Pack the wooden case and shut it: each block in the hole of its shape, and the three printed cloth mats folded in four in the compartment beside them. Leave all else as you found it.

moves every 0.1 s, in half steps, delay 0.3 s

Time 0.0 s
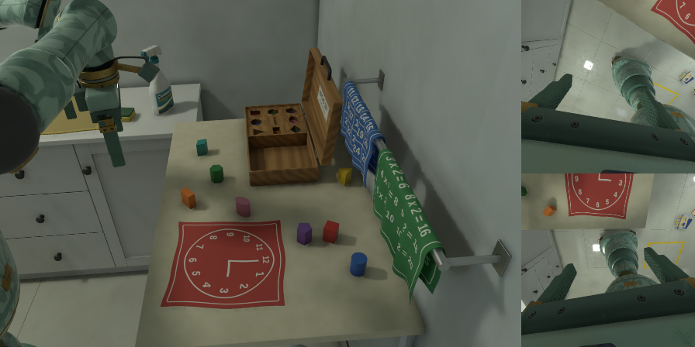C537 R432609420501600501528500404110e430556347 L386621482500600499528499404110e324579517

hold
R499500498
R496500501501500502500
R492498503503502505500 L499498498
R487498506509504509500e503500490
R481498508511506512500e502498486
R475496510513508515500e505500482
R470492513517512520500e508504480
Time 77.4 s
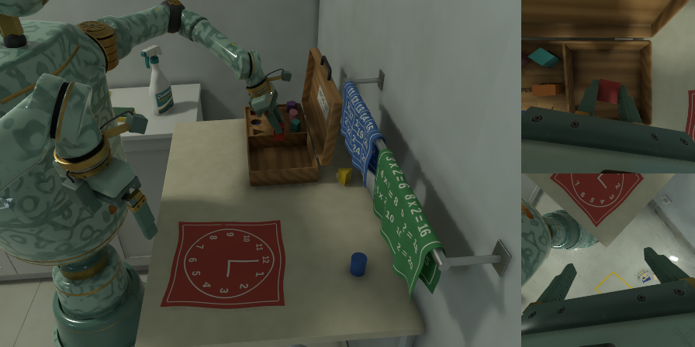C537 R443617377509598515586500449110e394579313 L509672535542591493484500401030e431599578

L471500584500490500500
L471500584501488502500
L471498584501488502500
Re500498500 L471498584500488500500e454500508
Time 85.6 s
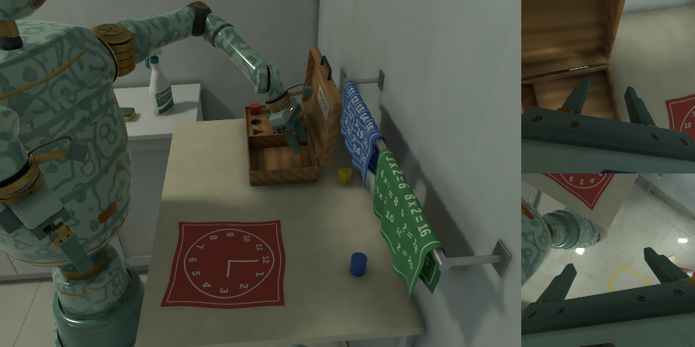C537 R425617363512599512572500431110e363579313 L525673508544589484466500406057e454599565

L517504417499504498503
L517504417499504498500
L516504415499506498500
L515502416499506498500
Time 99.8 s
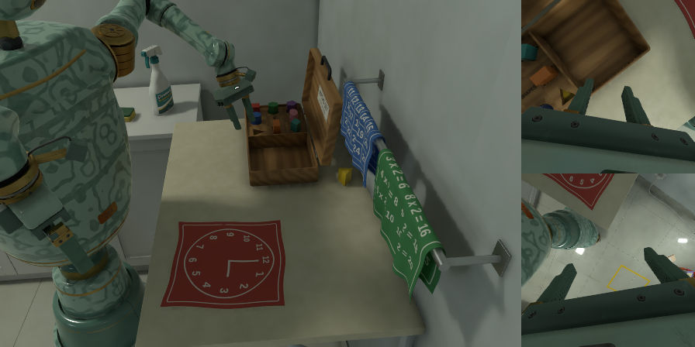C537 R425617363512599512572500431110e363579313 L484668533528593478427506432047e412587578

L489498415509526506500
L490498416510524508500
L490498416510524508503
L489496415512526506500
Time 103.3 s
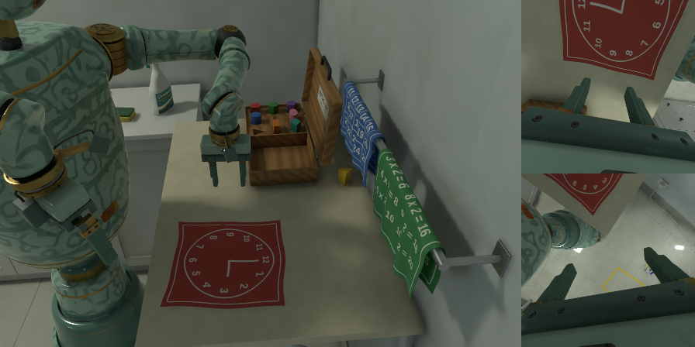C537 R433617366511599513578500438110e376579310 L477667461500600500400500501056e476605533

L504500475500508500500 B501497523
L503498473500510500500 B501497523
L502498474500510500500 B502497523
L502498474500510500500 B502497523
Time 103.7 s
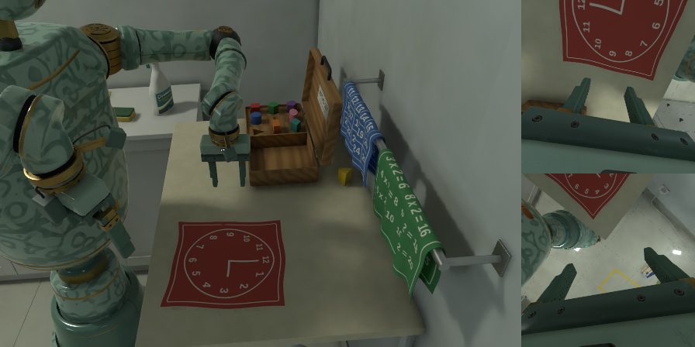C537 R438617369510599514582500443110e384579309 L476667461500600500400500501056e473606533

L503500473500510500500 B501497524
L503500473499508498500 B501497524
L503498473499508498500 B501496524
L503498473500510500500 B501496524
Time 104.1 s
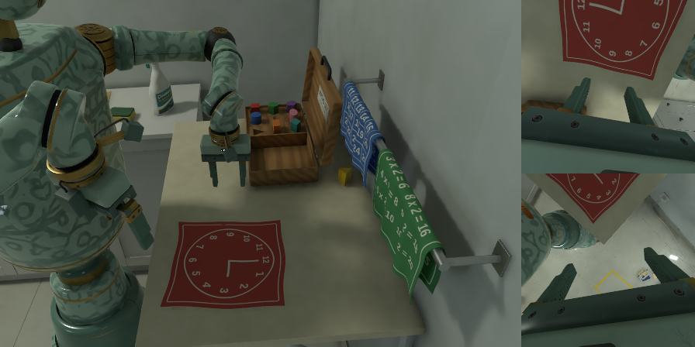C537 R444617372509599515586500449110e394579309 L477667461499600500400499501056e469606532

L503498473500510500500 B501497524
L502500474500510500500 B501497523
L501500477500508500500 B501497522
L503500476500508500500 B501497521
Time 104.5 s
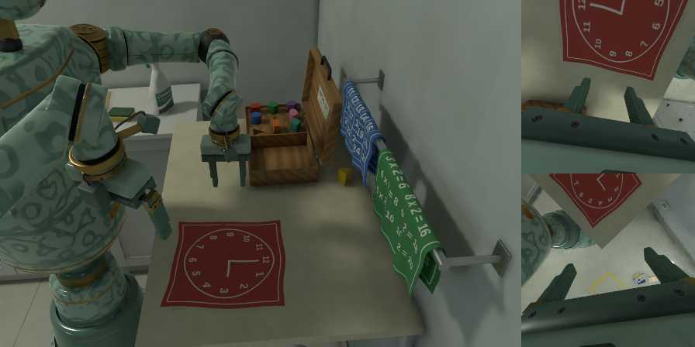C537 R449617376508599515589500455110e405579309 L477667461500600500400500501056e465607532

L503498476499508498500 B501497521
L502498479499508498500 B501497520
L501500480500508500500 B501498518
L501500480500506500500 B501498517
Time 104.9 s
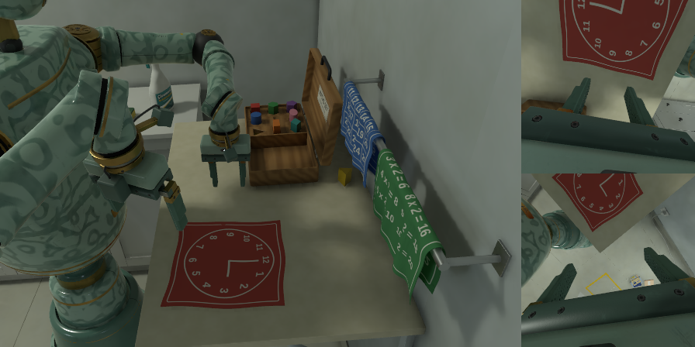C537 R454617380507599516592500462110e414579310 L476667461500600500400500501056e462607531

L502498482500506500500 B501498516
L501498484500506500500 B501498515
L502500486500506500500 B501498513
L502500489 B501498511
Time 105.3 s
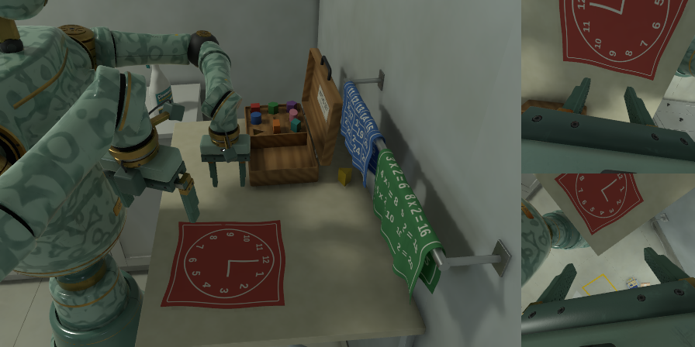C537 R458617383506599516594500467110e422579311 L476667462500600500400500500056e459608531

L500498490500504500500 B500499510
L500498490 B500499508
L500500493499502498500 B500499506
L499500496 B500499505
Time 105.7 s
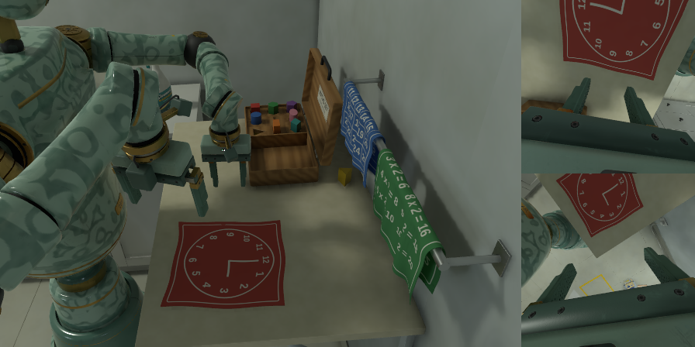C537 R460617386505599516596500471110e428579312 L477667462500600500400500500056e457608530

L500500497500502500500
L499498498
hold
hold
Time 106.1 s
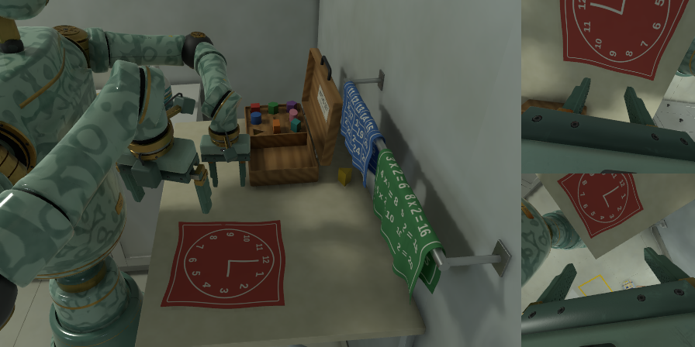C537 R461617387505599517596500473110e430579313 L476667462500600500400500500056e455608530

hold
R501508502 L500502500
R503520505498498501492 L497504500
R506538508496494501500 L497508500
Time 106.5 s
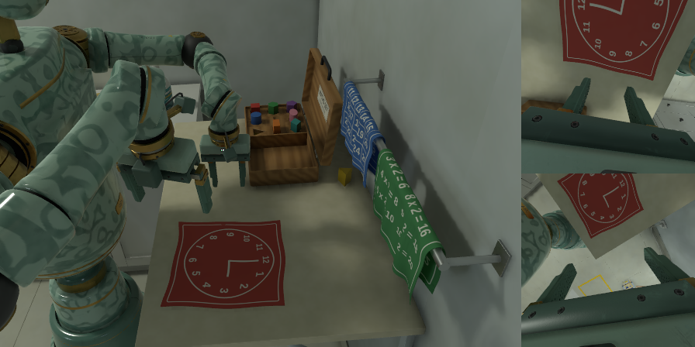C537 R461617387505598517596500473110e431579313 L476667461500600500400500501056e455608530

R511554512496492501490 L497512500500500500497
R513566515496492501500 L497516500
R514574517494490499491 L499518498
R514578517494490499500 L497520500500498500500
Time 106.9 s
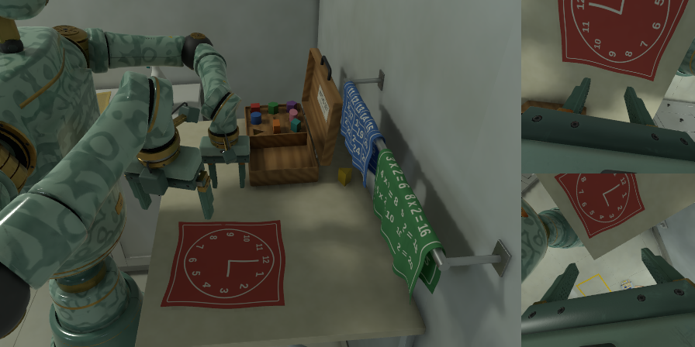C537 R463623388504599515597500476093e433580314 L476668461500600500400500501056e455608530

R514578517494490499492 L497518500
R516578516493490500500 L497518500
R517580517494490502491 L497520500
R517580517496490501500 L497520500
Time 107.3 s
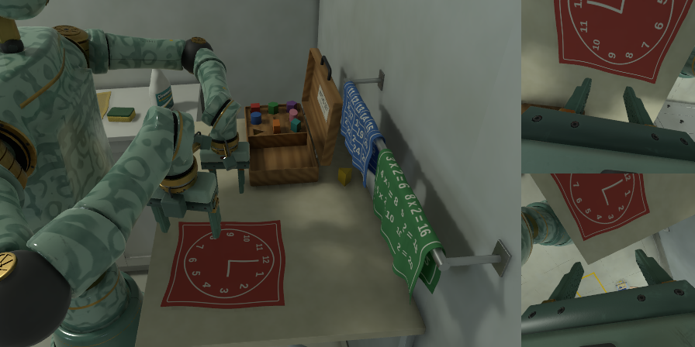C537 R466640392502599511599499483076e439586317 L476673461500600500400500500053e455611529

R514580517494490499492 L496518498500500500497
R514578517494490499500 L496518498500500500497
R516578516494490499494 L497520500
R516576516494490499500 L497522500
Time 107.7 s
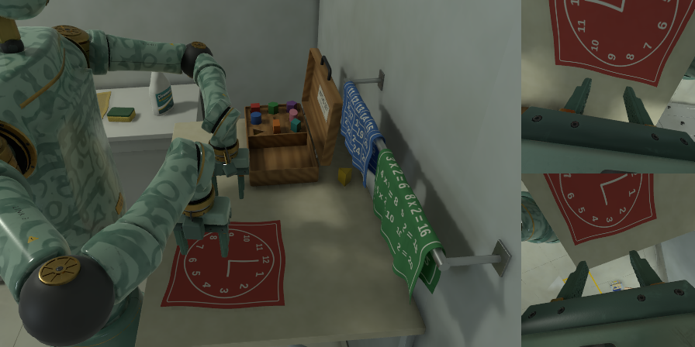C537 R470658396500600506600500491059e447595323 L475677461500600500400500500053e454614529

R514574512494492499497 L497526500500498500500
R509572509497494500500 L497534500
R505568507499496498500 L497540500
R502564503 L496546498
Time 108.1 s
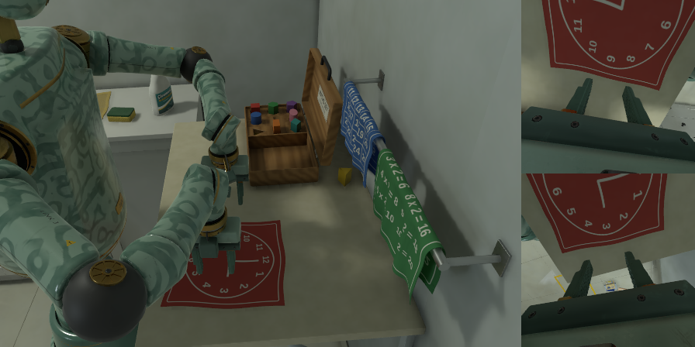C537 R473675399500600501600500498050e452604330 L475682461500600500400500500050e453617528

R501560502 L494550499
R500554500500500500500 L497548500499500498500
R500544500 L498540501
R499534498 L498532501
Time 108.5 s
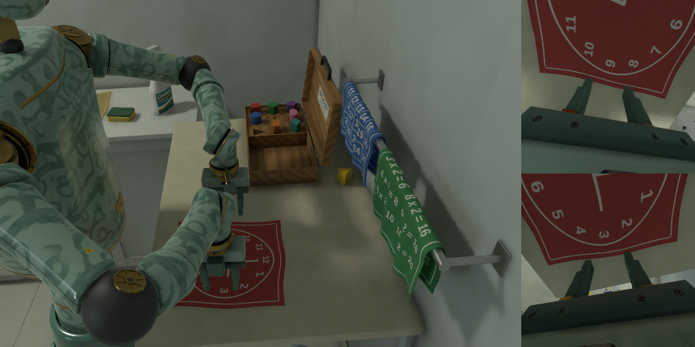C537 R474690401500600500600500501050e454613334 L474691460500600501400500499050e452623527

R499524498 L497524500
R500516500 L499514498
R500510500 L500508500
R498506501 L500506500
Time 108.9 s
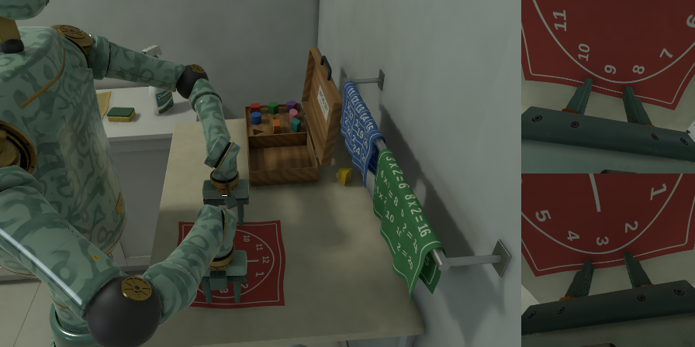C537 R474700401500600500600500501050e453619336 L474700461500600500400500499050e450628526

R498506501 L500504500
hold
hold
R498504501500500500493 L500502500500500500493
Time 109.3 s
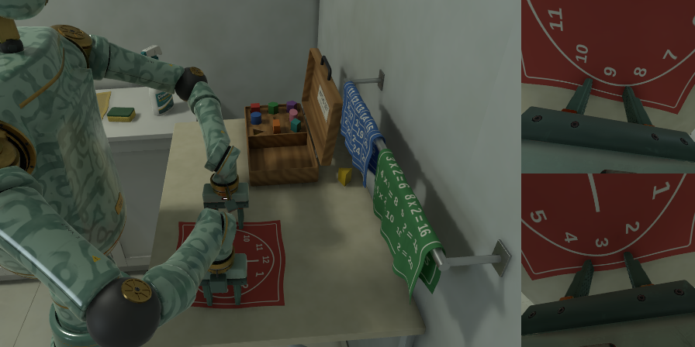C537 R474701401500600500600500501050e453620336 L474702461500600500400500499050e449630526

R498504501500500500490 L500502500500500500490
hold
R499504498501500502492 L500502500500500500493
hold
hold
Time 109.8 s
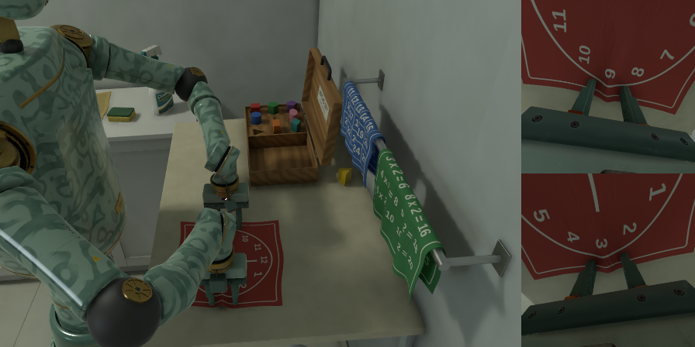C537 R474701401501600500600499501040e453620336 L474702461500600500400500499040e449630526

hold
R499504498500500500497 L500502500500500500496
hold
hold
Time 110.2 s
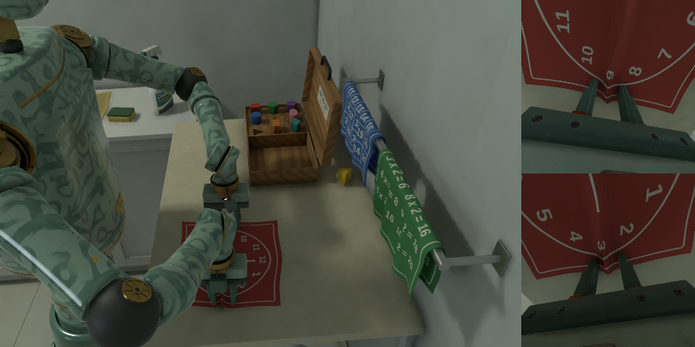C537 R474701401500600500600500501033e453620336 L474702461500600500400500499033e449630526

hold
R499504498498500501493 L498502501500500500494
hold
hold
L500502500
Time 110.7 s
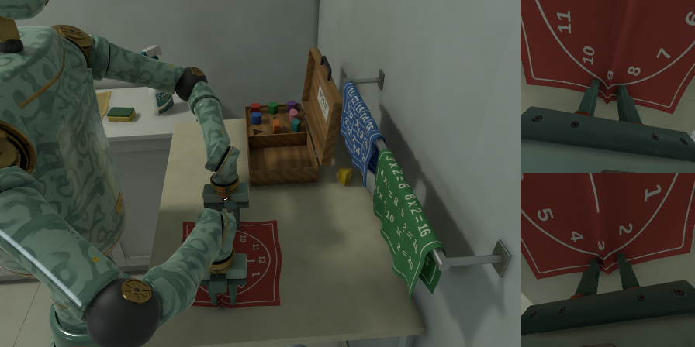C537 R474701401501600500600499501023e453620336 L474702461500600500400500499024e449630526

R497504500500500500496 L500502500500500500495
hold
hold
hold
R500504500500500500494 L500502500501500502495
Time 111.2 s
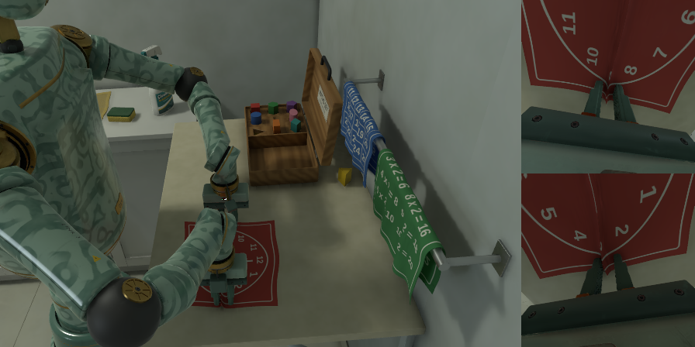C537 R474701401501600500600499501019e453620336 L474702461501600500400501499019e449630526

hold
L500502500500500500500
hold
R499504498501500502496 L498502501500500500496
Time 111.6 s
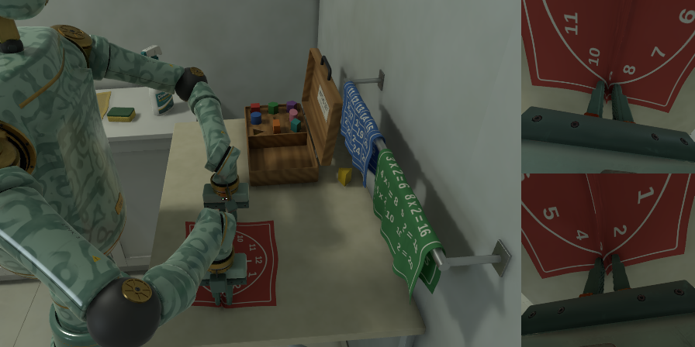C537 R474701401501600500600499501014e453620336 L474702461500600500400500499014e449630525

hold
hold
hold
R497504500498500501495 L500502500500500500495
R497504500498500501495 L500502500500500500495
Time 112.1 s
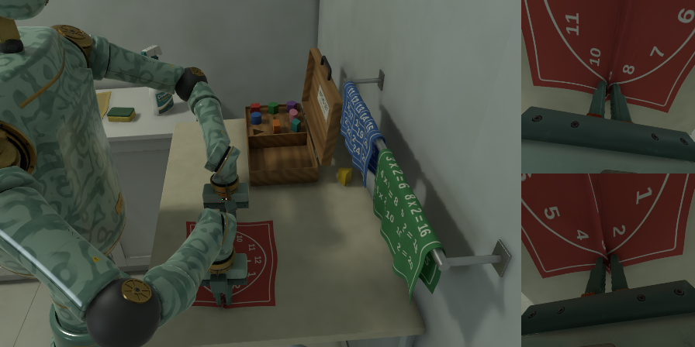C537 R475701401500600501600500501010e453620336 L474702461500600500400500499010e449630526

hold
R500504500500500500500
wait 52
R500498500 L500498500
R500492500 L500492500
R500482500 L501480502
R502470499 L501470502
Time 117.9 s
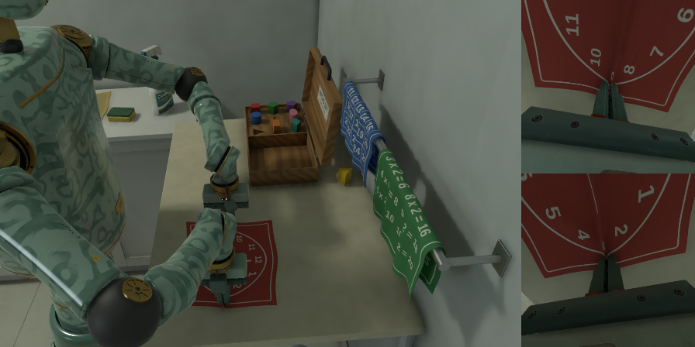C537 R474701401500600500600500501003e453620336 L474702461500600500400500499003e449630526

R504464499 L503464500
R507460500 L506460501
R514458502 L511460502
R520458503 L517460503
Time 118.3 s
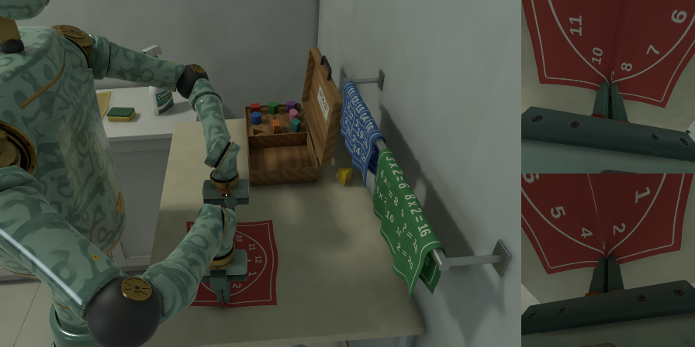C537 R475698401500600500600500501003e453618336 L474698461500600500400500499003e450628526

R525458504500498500500 L522458504500498500500
R532458504 L527458503
R534460503500498500500 L529458504500498500500
R534460503 L531458503
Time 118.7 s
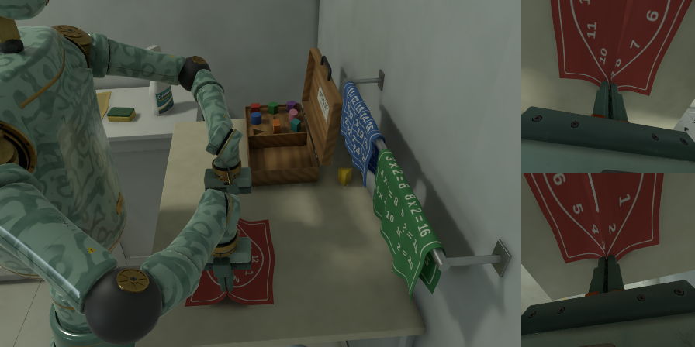C537 R478689401500600500600500501003e455613335 L477689461500600500400500499003e452622527

R538462505500498500500 L532462504500498500500
R541466506 L535468505
R544474503500498500500 L539474504500498500500
R548480503 L544478503500498500500
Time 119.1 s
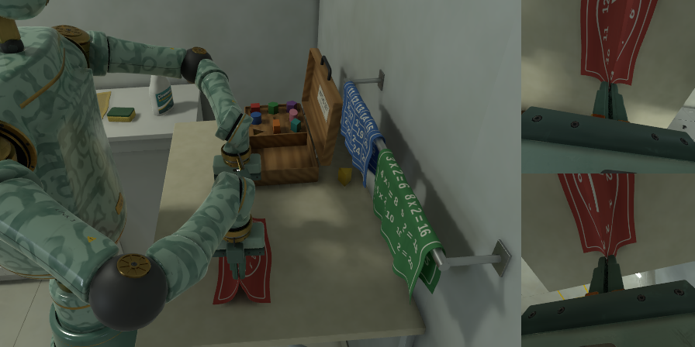C537 R485680402500600500600500502003e457608337 L483680462500600500400500498003e454616527

R549484504499498498500 L546482502500498500500
R551484506499496498500 L547484504500498500500
R552484505 L548486505500498500500
R551486506 L545488505500496500500
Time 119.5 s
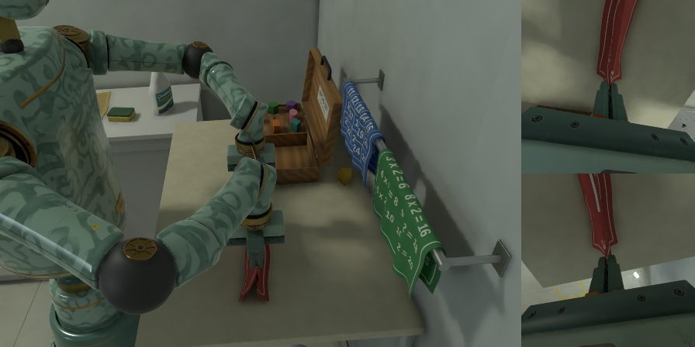C537 R495674403500600500600500504003e460605340 L492674463500600500400500496003e456612525

R545488505500498500500 L541488503
R537490504 L537488504
R527492500 L526490502
R517494500 L516494501
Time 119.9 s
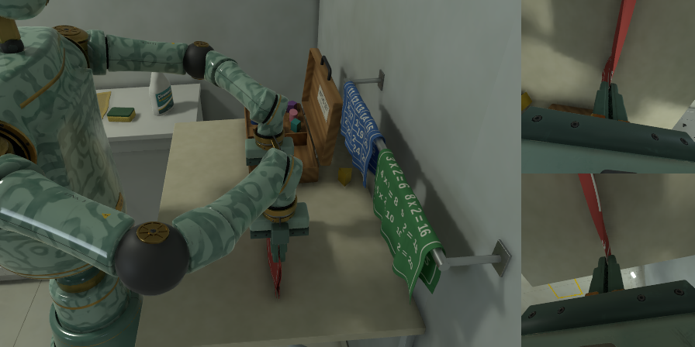C537 R506670404500600500600500506003e463604347 L502671464499600500400499494003e458611520

hold
R501498502 L500498500500498497500
hold
L498500501500500500500
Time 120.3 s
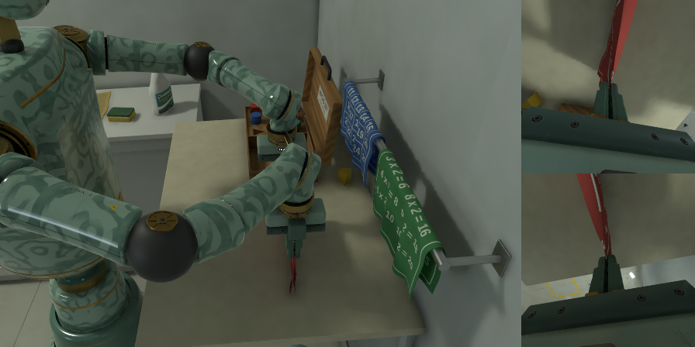C537 R513669405499600500600501507003e465604351 L509670465499600500400499494003e459610516

hold
hold
hold
hold
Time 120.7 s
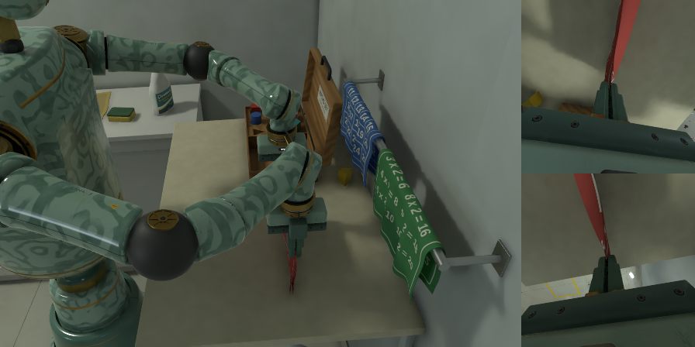C537 R513669405500600500600500507003e465604351 L509669465500600500400500493003e459609516

hold
hold
hold
hold
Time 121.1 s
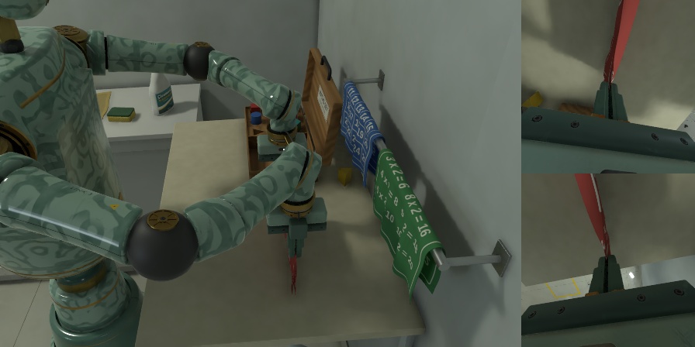C537 R513669405500600500600500507003e465604351 L509670465500600500400500493003e459610516

hold
hold
R496502501500500497500 L496500501500500497500
R490506500501500494500e496494488 L492504499499500496500
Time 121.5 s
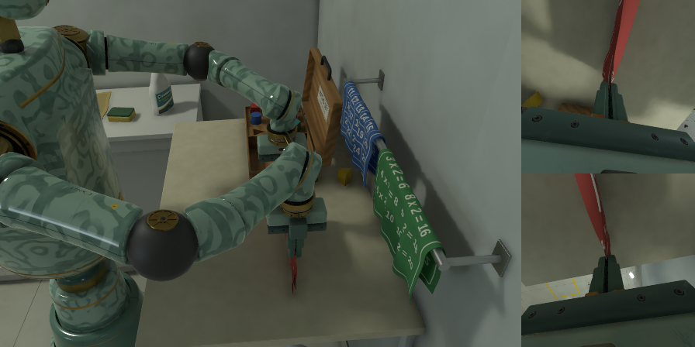C537 R513669405500600500600500507003e465604351 L509670465500600500400500493003e459610516

R484508499501500492500e492498481 L484508499500500493500
R480510499500500490500 L480512499500500490500
R474516498501500487500 L474516498501500487500
R469520497501498484500 L470520499501500484500
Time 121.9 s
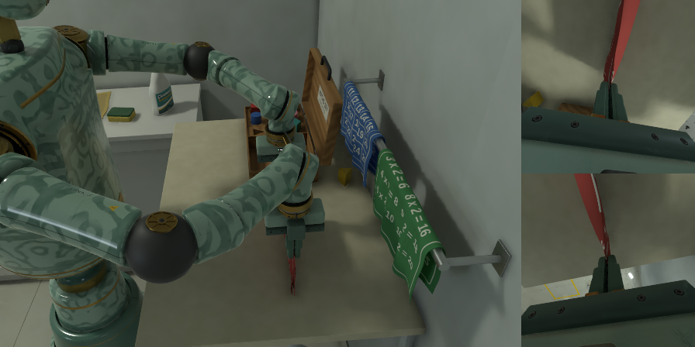C537 R512670405502600500600498507003e465604350 L508670464502600500400502493003e459610517

R471518496500500483500 L470520499500500483500
R472518498500500483500 L473518500500500483500
R473520500501500484500 L473520500501500484500
R474520498501500484500 L474520498501500484500e487524516
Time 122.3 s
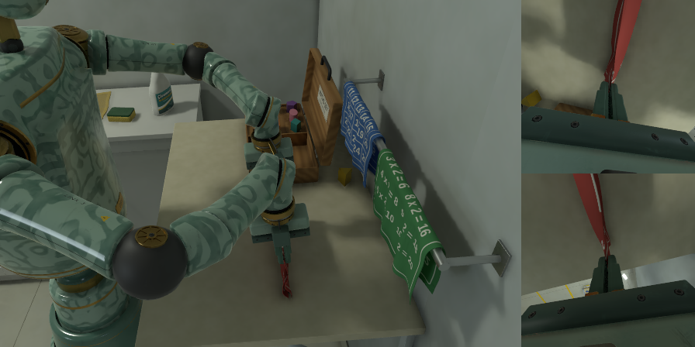C537 R507673404512599501599488507003e462605344 L503674464512599501401512493003e457612523

R474520498502500482500 L474520498502500482500
R474518498502500482500 L476518500502498482500
R474518498500500483500 L476518500502498482500
R474518498500500483500 L476520500502500482500
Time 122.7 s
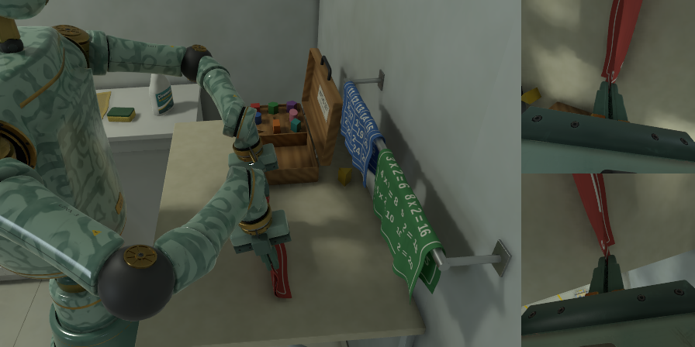C537 R501678404524597501597476507003e458608339 L497678464524597501403524494003e454616528

R474520498502500482500 L477518499502500482500
R476518497502500482500 L474518498502500482500
R476518497500500483500 L474518498500500483500
R474518498500500483500 L477520499500500483500
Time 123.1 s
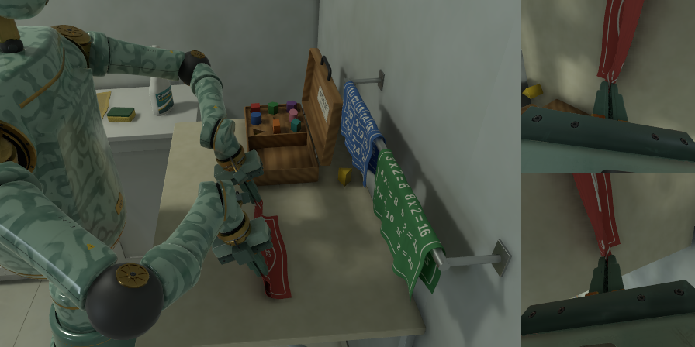C537 R496682404538593502592462506003e455613335 L492682463538593503408538493003e451621530

R476518500500500483500 L478518501502500482500
R477518499501500484500 L477518499501500484500
R479518498501500484500 L479518498501500484500
R479518498501500484500 L479518498501500484500
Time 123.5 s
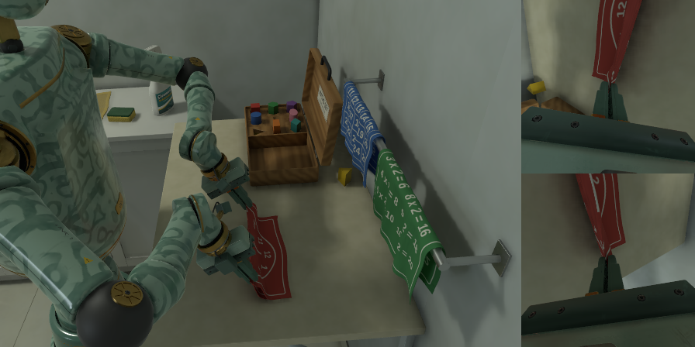C537 R491686403550587503586450506003e451618333 L487687463550587503414550494003e449626531

R480518499501500484500 L478518501502500486500
R480516499500500486500 L480518499501500487500
R479516498500500486500 L480518499500500486500
R477518499501500487500 L480516499501500484500
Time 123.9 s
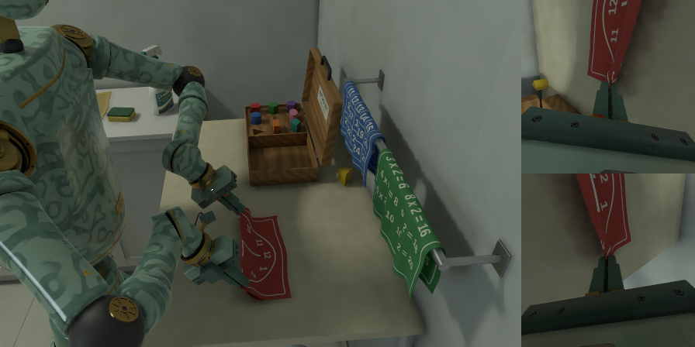C537 R486690403560580504580440505003e447624332 L482691463560580504420560494003e446632530

R479518498502500486500 L479518498501500484500
R480518499501500484500e488522504 L480518499502500486500
R482516498500500486500 L481516501501500487500
R484512499500500490500 L486512500500500490500
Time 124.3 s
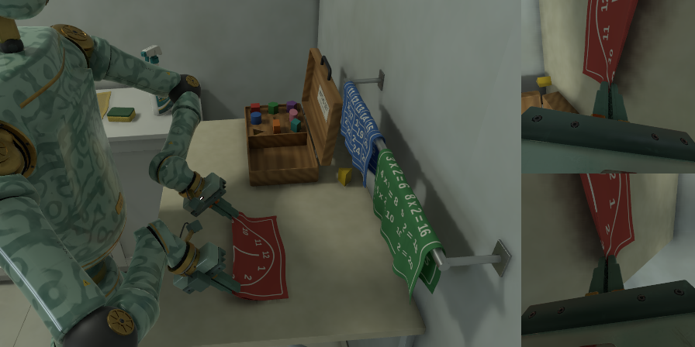C537 R482694403568573504573432505003e444629332 L477695462568573505427568495003e443637529

R489510498500500493500 L490508500500500493500
R494506499 L493506500501500494500
hold
R497500500
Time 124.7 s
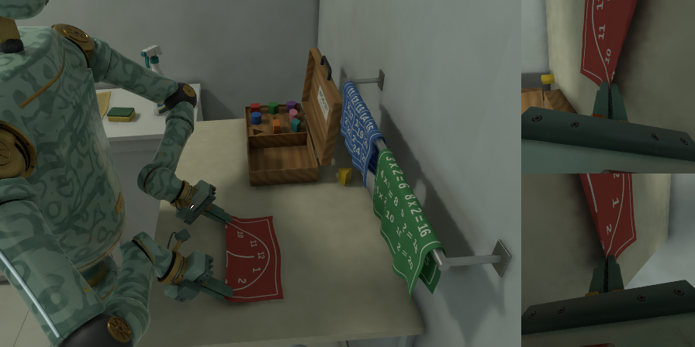C537 R478698402575566505566425504003e441634332 L474698462575566505434575496003e439642528

hold
hold
hold
hold
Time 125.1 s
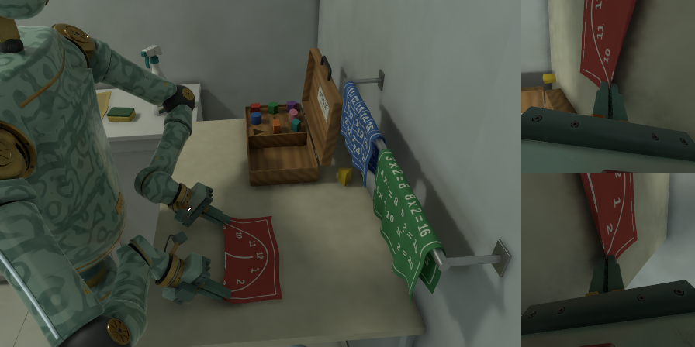C537 R477698402576565505564424505003e440635333 L473699462576564505436577496003e438643528

R500498500 L497498500
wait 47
R500500500500500497505 L500500500500500500505
R499498498 L500498500
R497498500500500500508 L498498501500500500507
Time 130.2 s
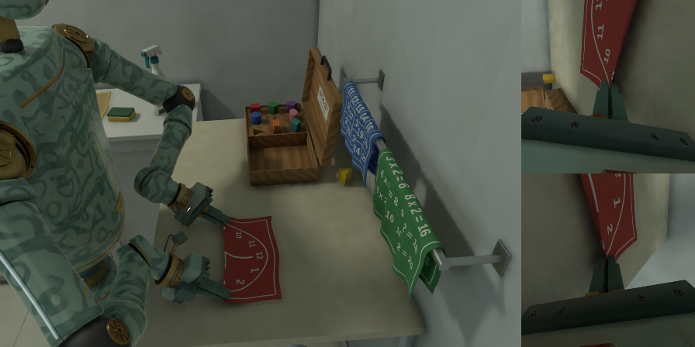C537 R477698402576565505564424505003e440635333 L472699462576564505436577496003e438644528

R496496498 L497496502
R496496498500500500503 L495496503500500500503
R493496490500500503500 L491496509500500503500
R490496482499500506500 L489498515499500506500e500492514
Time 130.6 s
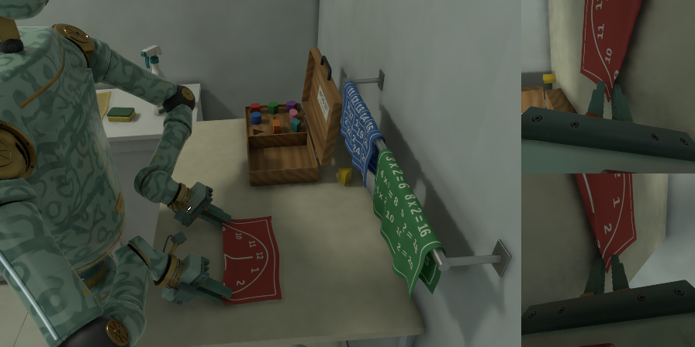C537 R477698402577564505564423504012e440635332 L472699462576564505436577496013e438644528

R488496476500500507500 L487496524499498506500e501488522
R488496469501500509503 L485494530500498507503
R490488468500500510500 L486490529500496510500
R495480472498500514506 L490482524498492514506
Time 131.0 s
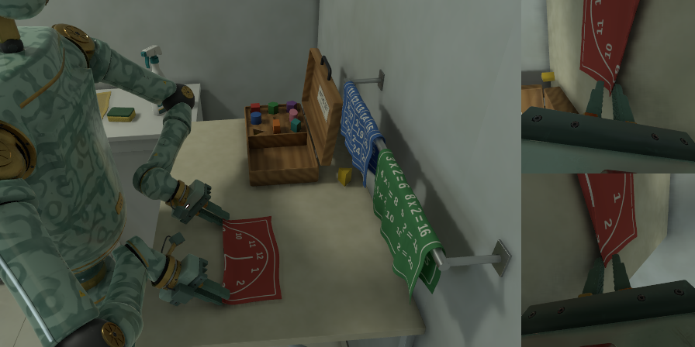C537 R475697400575566505565425505015e439634330 L471698464575566505434575496016e438643530

R501472477498500518500 L497472517497486517500
R506464481498500518506 L504464509497480520505
R508462484501500519500e503450480 L507464500497476520500
R510464486501500519504 L509466491495474518505
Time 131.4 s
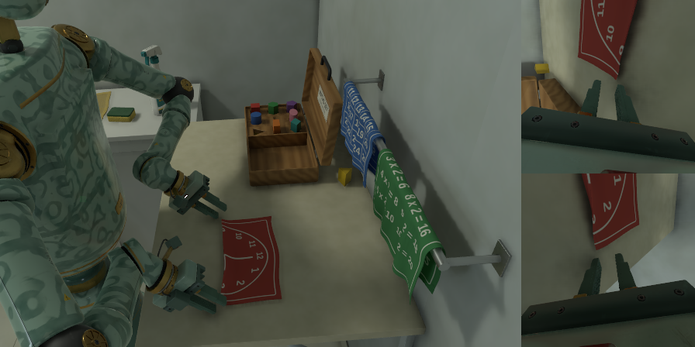C537 R473695393570572505572430505024e437627324 L468696470569572507429570492025e437640536

R511470488503498518500 L511474485492472516500e515502470
R512476489504498517503 L511482480489470512503e517504466
R509480489506498515500 L511490478490470510500
R509484489506498515504 L510494473487470509504
